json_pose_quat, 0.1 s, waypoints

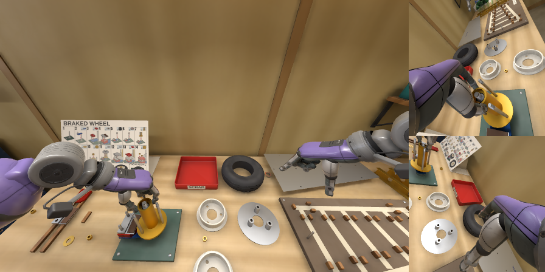R 421 -269 1069, 1 0 -100, 72 70 0, 70, tips 15 -13 123, 15 101 125, 6 43 75, -10 40 66. L 381 178 996, 0 -1 -100, -49 87 -1, 20, tips 17 -22 124, 16 -70 125, 7 -45 63, -10 -43 55. Base. Head 1 33. Camera 159 2 1374, 84 2 -54, 2 -100 0
{"right": {"position": [0.421, -0.269, 1.069], "rotation": [0.005, 0.388, 0.922, -0.001], "gripper": 0.070, "thumb": [0.015, -0.013, 0.123], "index": [0.015, 0.101, 0.125], "middle": [0.006, 0.043, 0.075], "ring": [-0.010, 0.040, 0.066]}, "left": {"position": [0.381, 0.178, 0.996], "rotation": [0.004, 0.252, -0.968, 0.004], "gripper": 0.020, "thumb": [0.017, -0.022, 0.124], "index": [0.016, -0.070, 0.125], "middle": [0.007, -0.045, 0.063], "ring": [-0.010, -0.043, 0.055]}, "base": [0.000, 0.000, 0.000], "head": [0.020, 0.573]}

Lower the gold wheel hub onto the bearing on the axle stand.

{"right": {"thumb": [0.016, -0.013, 0.122], "index": [0.016, 0.105, 0.124], "middle": [0.006, 0.044, 0.076]}, "left": {"position": [0.378, 0.178, 0.996], "rotation": [-0.002, 0.256, -0.967, 0.001], "gripper": 0.006, "thumb": [0.020, -0.050, 0.115], "index": [0.019, -0.044, 0.116], "ring": [-0.010, -0.042, 0.056]}, "base": [0.000, 0.000, 0.001], "head": [0.022, 0.570]}
